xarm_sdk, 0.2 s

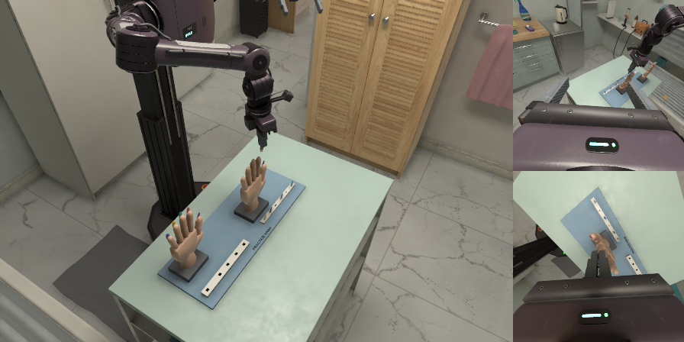R 499 -179 281, 4 7 -100, 85 -53 0, 2. L 416 218 518, 64 -65 -41, -69 -72 5, 110. Base. Camera 968 -987 1107, -36 60 -71, 86 52 0
right.set_servo_cartesian([499.4, -179.4, 280.6, -179.8, -4.5, 57.8])
right.set_gripper_position(15)
left.set_servo_cartesian([415.8, 218.1, 517.7, 173.2, -65.6, -37.6])
left.set_gripper_position(850)
base.move(0.0, 0.0, 0.0)

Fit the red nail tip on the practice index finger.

right.set_servo_cartesian([490.7, -190.5, 279.1, -180.2, -3.5, 79.3])
right.set_gripper_position(0)
left.set_servo_cartesian([415.9, 218.2, 517.9, 173.3, -65.6, -37.7])
base.move(0.0, 0.1, 0.0)
